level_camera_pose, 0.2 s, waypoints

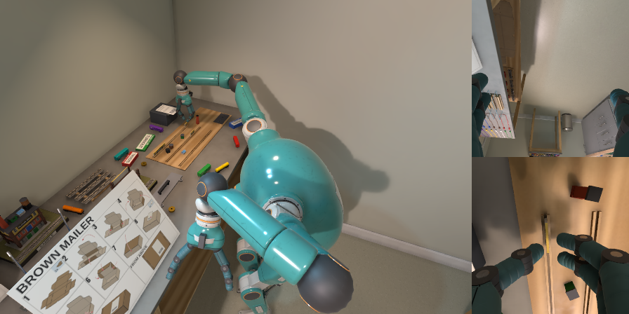R -229 804 1320, 7 100 -4, 93 -8 -37, 14, tips 0 -16 145, 12 15 147, -12 15 147. L -47 659 334, -9 88 -47, 98 -1 -20, 126, tips 0 75 145, 12 -74 147, -12 -74 147. Base. Camera 866, 4 63 78, 100 -6 0
R443701580507600496593492463014t500500500i500500500m500500500 L488665333491588453598499480126t500500500i500500500m500500500 B500500500

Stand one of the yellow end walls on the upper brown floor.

R443702581508600497592492462014t500499500i500501500m500499500
